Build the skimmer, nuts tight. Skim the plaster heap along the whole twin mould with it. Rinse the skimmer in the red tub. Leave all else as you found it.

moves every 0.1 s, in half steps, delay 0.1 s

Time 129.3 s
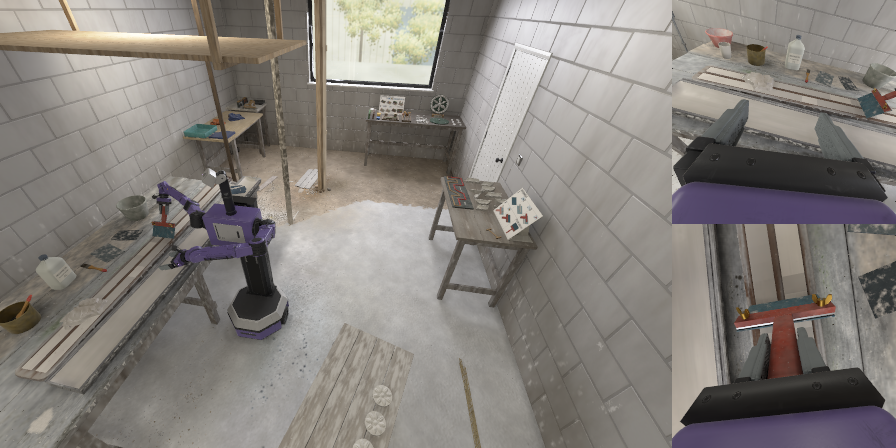C538 R159835702494588452401499512037e232801683 L263790529406534505506500600094e398765538

hold
hold
hold
hold
R501500503
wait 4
B494500500
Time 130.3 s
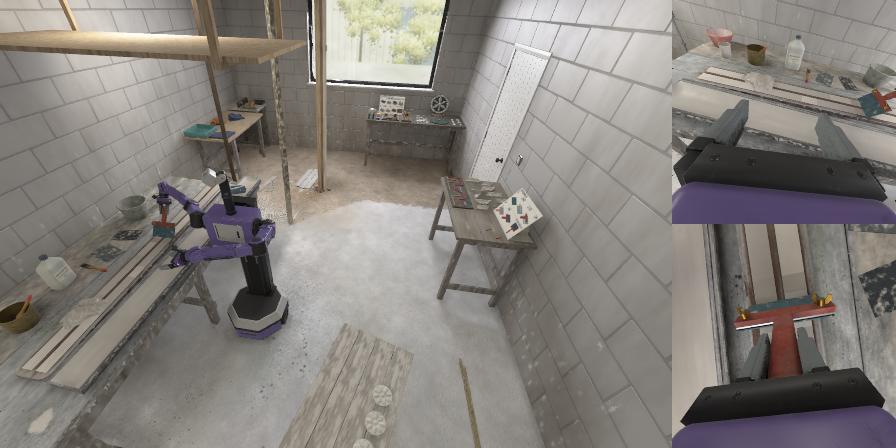C538 R159835702494588452401499512037e232800683 L263790529406534505506500600094e398765538

B485500500
B474500500
R503502510501500498500 B464500500
R501502509 B454500500
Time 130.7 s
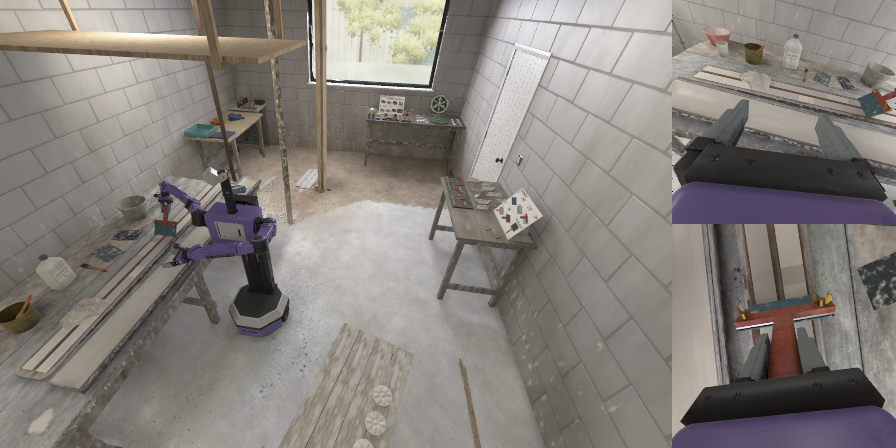C538 R160835709494588453401499512037e233800689 L264790536406534505506500600094e399765544

B446500500
B440500501
B436500501
B433500501
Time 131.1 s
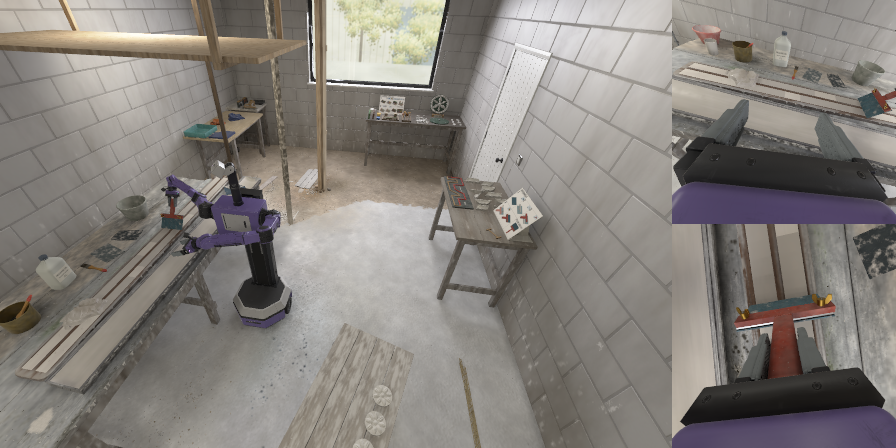C538 R163835733494588452401499511037e235800711 L268790560406534505506500600094e402765566

B431500500
B432500500
B435500500
B440500500
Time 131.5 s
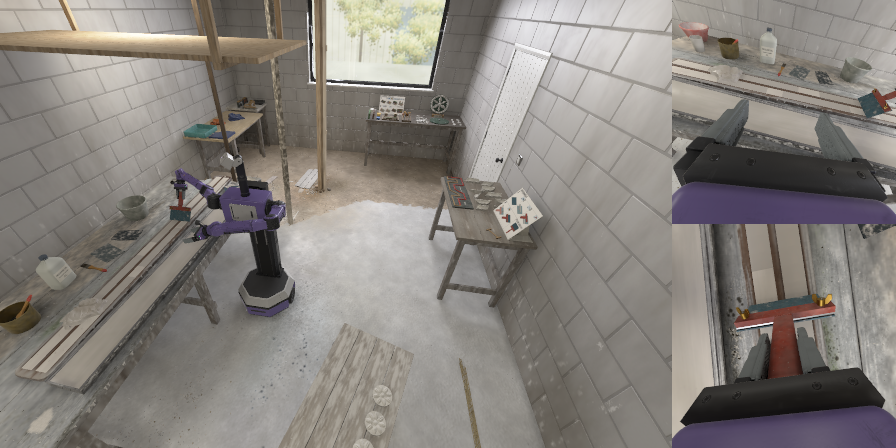C538 R167835762494588452401499511037e239800739 L272789589406534505505500600094e406765594

B445500500
B453500500
B462500500
B472500500
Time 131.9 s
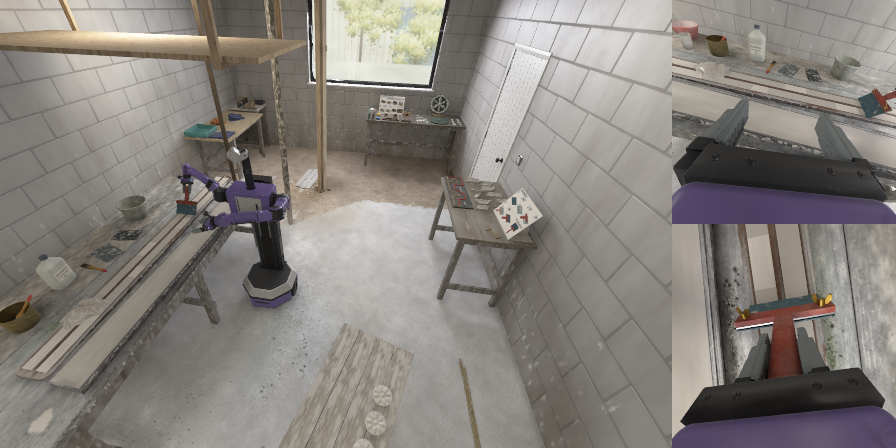C538 R170835784494588452401499511037e243800763 L275789611406534505505501600094e409765618

B483500500
hold
hold
hold
